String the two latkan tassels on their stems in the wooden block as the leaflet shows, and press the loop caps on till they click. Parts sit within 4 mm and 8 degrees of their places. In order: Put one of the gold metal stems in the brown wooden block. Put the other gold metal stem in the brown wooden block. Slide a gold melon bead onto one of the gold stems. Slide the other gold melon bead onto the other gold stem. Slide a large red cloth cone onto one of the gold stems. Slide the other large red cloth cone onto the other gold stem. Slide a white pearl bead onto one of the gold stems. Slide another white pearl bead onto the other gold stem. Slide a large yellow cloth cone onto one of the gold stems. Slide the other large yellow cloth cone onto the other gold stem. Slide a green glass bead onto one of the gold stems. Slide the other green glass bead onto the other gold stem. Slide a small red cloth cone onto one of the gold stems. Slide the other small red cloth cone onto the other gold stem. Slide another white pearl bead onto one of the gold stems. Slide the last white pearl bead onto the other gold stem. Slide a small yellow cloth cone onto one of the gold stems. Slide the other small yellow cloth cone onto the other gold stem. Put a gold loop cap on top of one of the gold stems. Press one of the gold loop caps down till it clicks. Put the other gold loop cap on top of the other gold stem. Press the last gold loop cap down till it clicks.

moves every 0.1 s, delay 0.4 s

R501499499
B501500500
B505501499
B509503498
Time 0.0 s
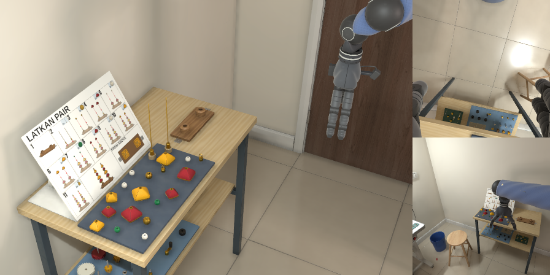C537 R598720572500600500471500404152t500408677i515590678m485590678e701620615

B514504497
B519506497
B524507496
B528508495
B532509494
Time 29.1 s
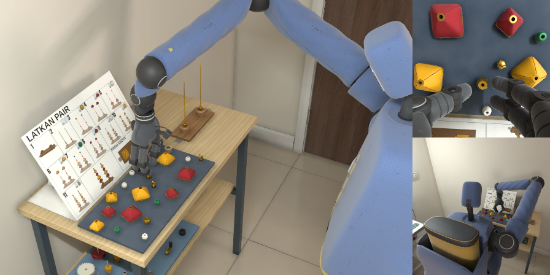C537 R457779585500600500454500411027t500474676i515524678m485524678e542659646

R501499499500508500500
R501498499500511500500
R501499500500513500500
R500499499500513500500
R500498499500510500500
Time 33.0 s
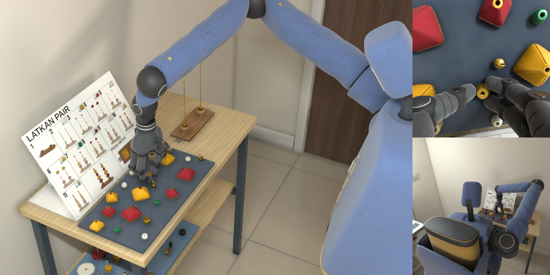C537 R457788585500600500433500426012t500481676i515515678m485515678e540665648

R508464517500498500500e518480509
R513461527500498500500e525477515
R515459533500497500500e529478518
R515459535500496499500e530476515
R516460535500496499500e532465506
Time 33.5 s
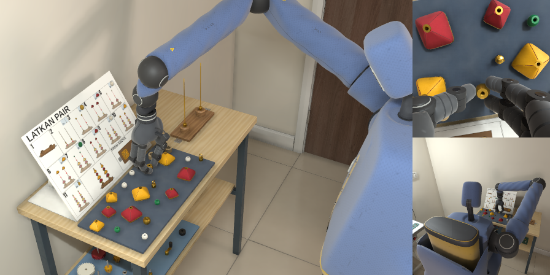C537 R458778588499600500434500425012t500481676i515515678m485515678e543661649

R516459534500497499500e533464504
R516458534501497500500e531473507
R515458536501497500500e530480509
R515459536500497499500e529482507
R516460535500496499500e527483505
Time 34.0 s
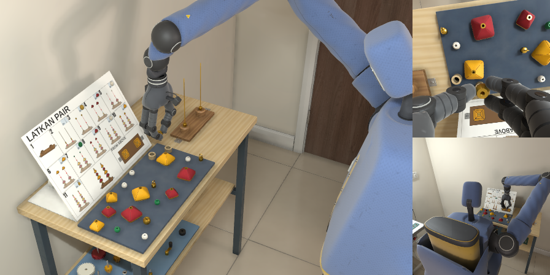C537 R466758606499600500438499421012t500481676i515515678m485515678e560646656

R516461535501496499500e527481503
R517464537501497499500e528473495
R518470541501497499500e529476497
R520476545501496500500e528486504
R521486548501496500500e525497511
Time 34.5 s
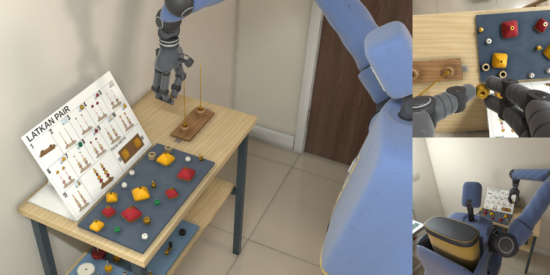C537 R475736625499600499444499417012t500481676i515515678m485515678e578634660

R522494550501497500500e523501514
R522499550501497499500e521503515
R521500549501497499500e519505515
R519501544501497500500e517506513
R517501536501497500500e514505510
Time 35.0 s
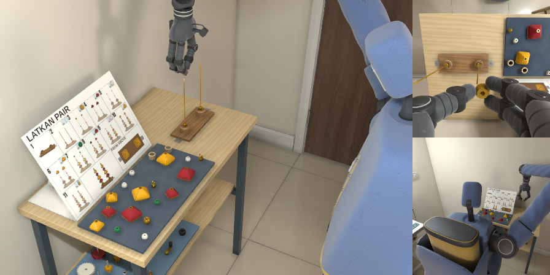C537 R484724647499600500449499414012t500481676i515515678m485515678e595624662

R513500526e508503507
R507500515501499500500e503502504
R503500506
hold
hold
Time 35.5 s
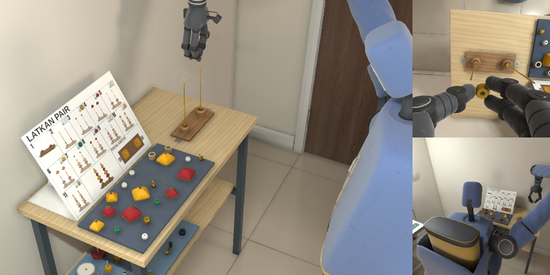C537 R495725673499600500454499411012t500481676i515515678m485515678e606626669

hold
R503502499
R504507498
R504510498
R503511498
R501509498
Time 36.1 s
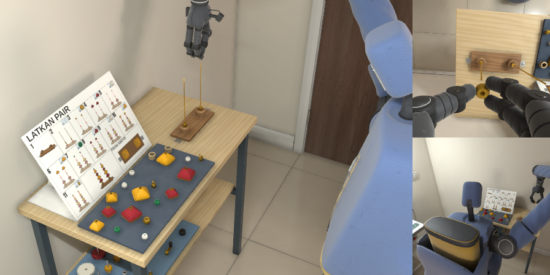C537 R497726676499600500454500411012t500481676i515515678m485515678e608626670

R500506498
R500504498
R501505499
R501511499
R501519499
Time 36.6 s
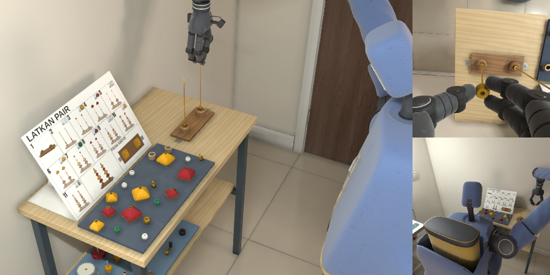C537 R498732676500600500454500411012t500481676i515515678m485515678e609629673

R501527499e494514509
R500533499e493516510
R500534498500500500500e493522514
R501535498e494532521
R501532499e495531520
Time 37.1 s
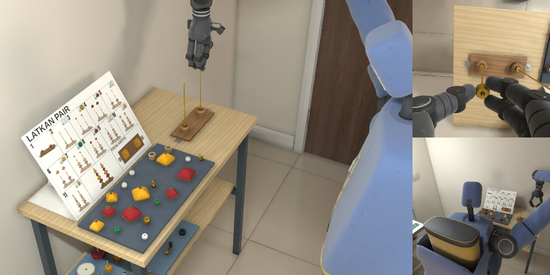C537 R498739676500600500454500411012t500481676i515515678m485515678e608632675

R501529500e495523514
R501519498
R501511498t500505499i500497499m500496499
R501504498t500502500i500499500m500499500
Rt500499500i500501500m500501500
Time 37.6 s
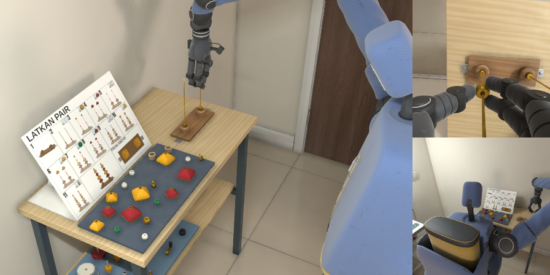C537 R498757676500600500454500411012t500481676i515515678m485515678e605643683

Rt500498500i500502500m500502500
R500498499t500497500i500504500m500503500
Rt500497500m500504500
Ri500505500m500505500
hold
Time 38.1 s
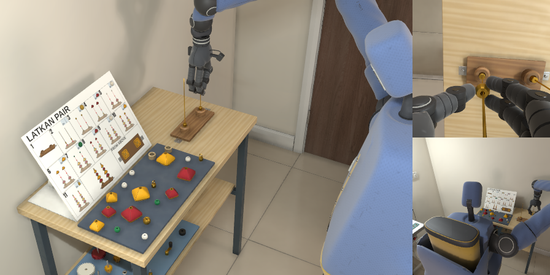C537 R498762676500600500454500411014t500480677i515516678m485517678e605647685

hold
hold
hold
hold
R501494497t500498500i500502500m500502500
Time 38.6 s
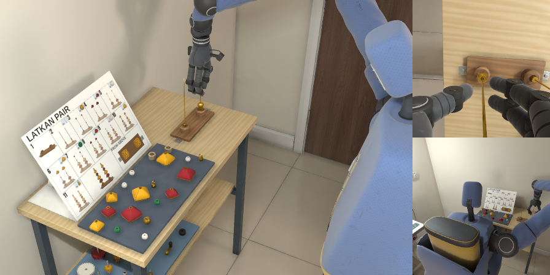C537 R498762676500600500454500411023t500476677i515521678m485522678e605647685

R504489495
R516487489m500501500
R527489483e522496505
R531493471e522496504
R524496461
R507501453
R490505449e475499491
